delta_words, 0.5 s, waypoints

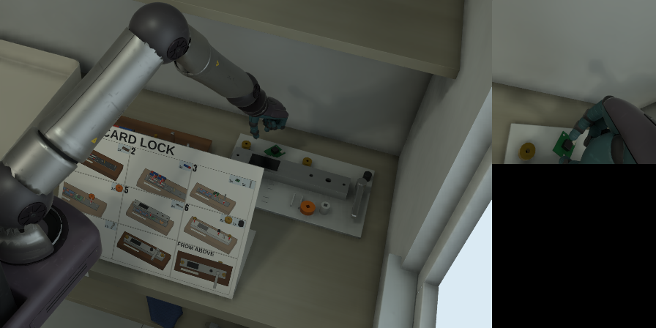R 136 1048 1096, 0 100 0, 71 0 70, 12, tips 16 28 124, 15 66 125, 7 44 74, -10 40 66, -21 39 60. Base. Camera 1938, 7 73 68, 100 -9 0

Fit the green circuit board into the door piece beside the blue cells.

R right 42 down 36 away 8 cw 6 close 1t500500500i500500500m500500500r500500500l500500500
